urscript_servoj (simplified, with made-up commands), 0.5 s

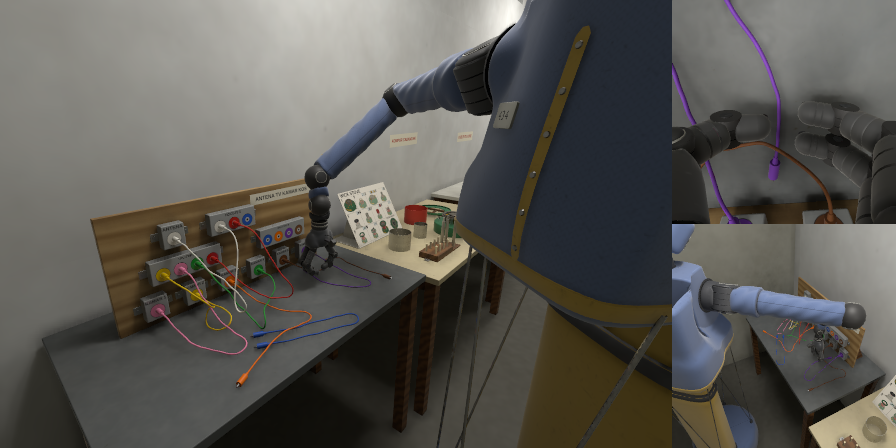R joints 62 91 -102 112 -52 -17 75, 416 -676 47, 3 -5 -100, 85 52 0, 22, tips 0 -23 158, 15 21 160, -15 21 160. Torso joints 883. Base. Camera 501 462 610, -12 -94 -31, -99 13 0
servoj([1.0886, 1.5796, -1.7760, 1.9462, -0.9046, -0.2883, 1.3076])
rq_move(219)
set_thumb([0.000, -0.023, 0.158])
set_index([0.015, 0.021, 0.160])
set_middle([-0.015, 0.021, 0.160])
set_torso([0.883])
set_base([0.000, 0.000, 0.0000])

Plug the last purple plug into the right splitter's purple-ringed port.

servoj([1.0687, 1.5656, -1.7866, 1.9299, -0.8675, -0.2953, 1.2986])
set_middle([-0.015, 0.022, 0.160])
set_base([0.000, 0.000, 0.0005])
